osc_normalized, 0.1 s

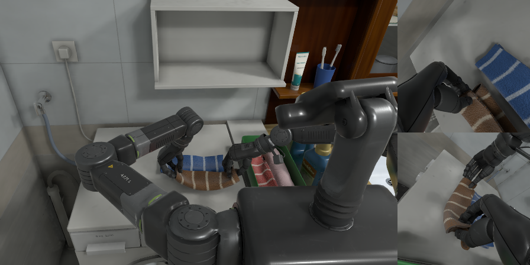R 460 64 69, 3 21 -98, 11 97 21, 7, tips 16 33 125, 21 56 126, 4 56 125, -13 50 122, -28 51 109. L 481 261 69, -4 -29 -96, -11 -95 29, 1, tips 15 -34 126, 23 -50 126, 4 -51 126, -13 -47 122, -27 -49 109. Base. Camera -301 249 786, 81 -7 -58, -6 -100 3

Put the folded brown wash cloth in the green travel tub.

[-0.010, -0.022, 0.064, -0.008, 0.001, -0.032, 1.00, 0.000, 0.000, 0.000, 0.000, 0.000, 0.000, 0.000, 0.000, 0.000, 0.000, 0.000, 0.000, 0.000, 0.000, 0.000, 0.022, -0.023, 0.066, 0.008, 0.004, -0.049, 1.00, 0.000, 0.000, 0.000, 0.000, 0.000, 0.000, 0.000, 0.000, 0.000, 0.000, 0.000, 0.000, 0.000, 0.000, 0.000, 0.000, 0.000, 0.000]
